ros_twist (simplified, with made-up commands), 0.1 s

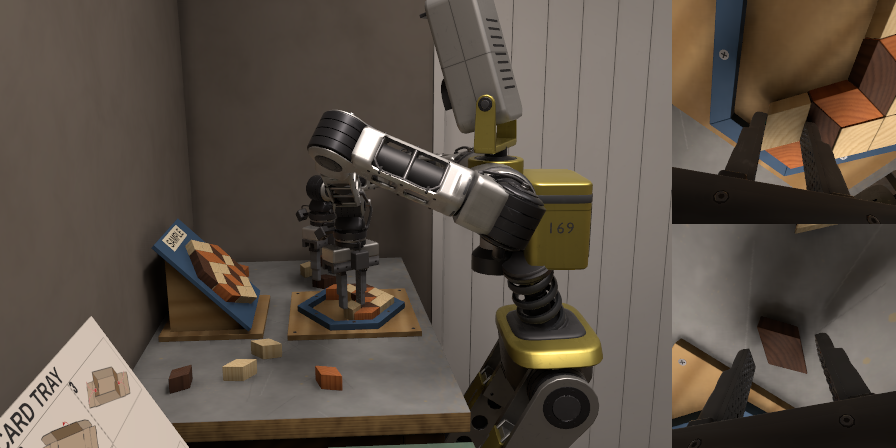R 401 -302 39, 0 0 -100, -53 -85 0, 54. L 320 -46 56, -1 1 -100, -81 -58 0, 32. Base. Camera 240 1313 538, 8 -97 -23, -100 -8 -2

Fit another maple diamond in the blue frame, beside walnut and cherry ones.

right_twist: {linear: {x: 0.001, y: 0.002, z: -0.005}, angular: {x: 0.00, y: 0.00, z: 0.00}}
right_gripper: {position: 0.054}
left_twist: {linear: {x: 0.000, y: 0.000, z: 0.000}, angular: {x: 0.00, y: 0.00, z: 0.00}}
left_gripper: {position: 0.028}
cmd_vel: {linear: {x: 0.000, y: 0.000}, angular: {z: 0.00}}
